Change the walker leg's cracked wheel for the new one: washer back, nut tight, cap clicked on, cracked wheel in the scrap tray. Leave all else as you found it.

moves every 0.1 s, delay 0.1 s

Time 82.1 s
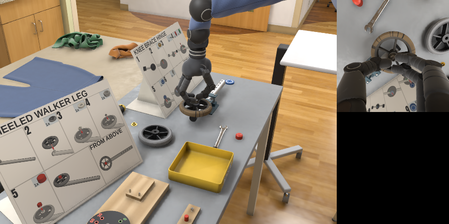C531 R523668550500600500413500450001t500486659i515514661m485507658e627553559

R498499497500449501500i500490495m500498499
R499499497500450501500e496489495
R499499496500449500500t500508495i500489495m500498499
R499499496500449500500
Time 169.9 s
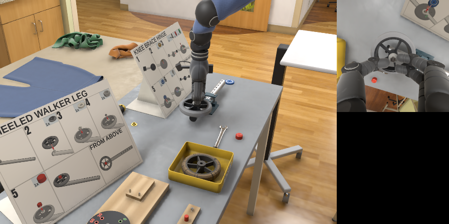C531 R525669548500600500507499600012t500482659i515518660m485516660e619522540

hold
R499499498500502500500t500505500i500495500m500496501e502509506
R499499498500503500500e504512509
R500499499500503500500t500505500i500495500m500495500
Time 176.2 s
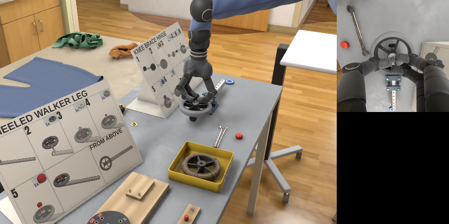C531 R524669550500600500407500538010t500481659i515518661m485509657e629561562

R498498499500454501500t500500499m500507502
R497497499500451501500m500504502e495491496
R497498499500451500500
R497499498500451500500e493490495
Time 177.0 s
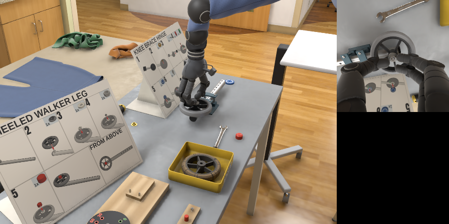C531 R522669549500600500457500410013t500481658i515518660m485517660e626551558

R498498495500449500500e493488494
R499499496500449500500e494489494
R499498496500449501500e497489495
R501499495500449501500e496489494
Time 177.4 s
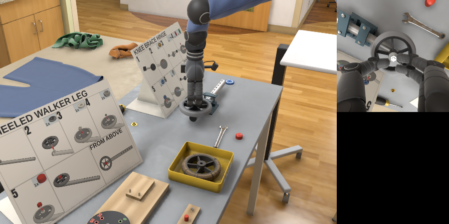C531 R521669548500600500521500402013t500481658i515518660m485517660e624545555

R501498495500449501500
R502498495500448500500
R503498496500448500500e496487493
R502498497500449500500e496487493
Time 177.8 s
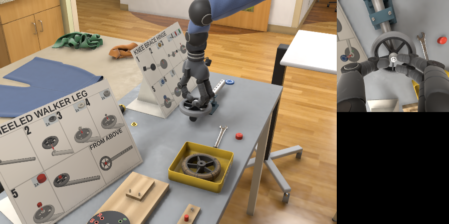C531 R522669547500600500582500443013t500481658i515518660m485517660e623539552

R503498497500449500500
R503498498499449501500e497488493
R504498498499449501500
R504498498500449501500
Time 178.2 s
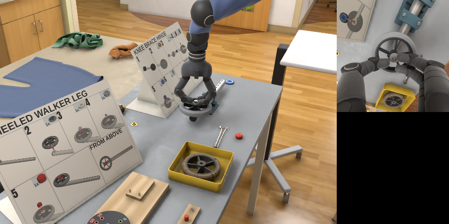C531 R523669546500600500599500513013t500481658i515518660m485517660e622533548

R504498499500449500500e495487491
R503499500500449500500e494486490
R502498501500449501500
R503499501500450501500
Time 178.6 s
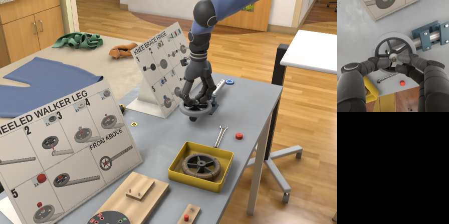C531 R525669547500600500556500583013t500481658i515518660m485517660e621527544

R503498501500450500500e493487490
R502498501500455500500
R500498500500473500500
R500499499500490500500
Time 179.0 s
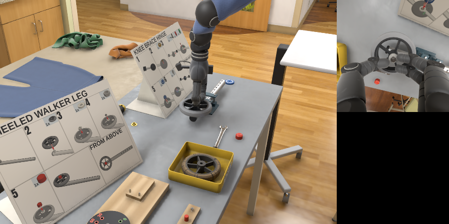C531 R525669548500600500509500600013t500481658i515518660m485517660e619521540

hold
hold
R501498499500502500500t500505500i500495500m500495500e504510508
R501497499500503500500e506513510
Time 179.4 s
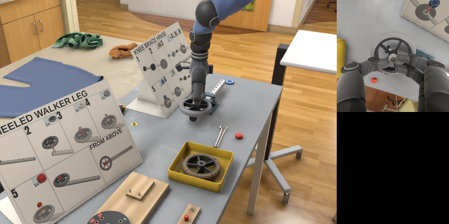C531 R525669548500600500509500600011t500482658i515516660m485516660e619522541

R501498499500503500500i500495500m500495500
R500498499500503500500t500504500i500500499m500495500
R500498498500504500500t500499500m500495500
R500499499500505500500t500500499i500499499m500500499
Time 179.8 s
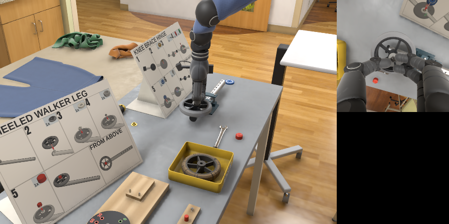C531 R525669547500600500513500599003t500486659i515514660m485510660e621524543

R500499499500509500500t500502498i500496499m500499499
R500499498501517500500t500506497i500493498m500497498
R499499497501527500500
R499499497500535500500t500507496i500493497m500497498
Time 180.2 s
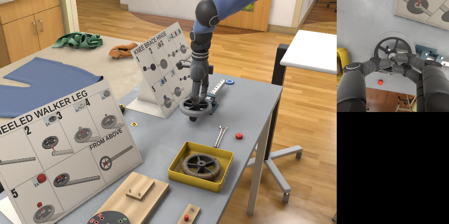C531 R525669547500600500543500591002t500486659i515513661m485507658e622527545

R498499497500543500500t500508496i500492497m500497499
R497499497500549499500i500491496e500516509
R497499497500551499500t500509495m500498499
R497499498500551499500i500490495m500498499
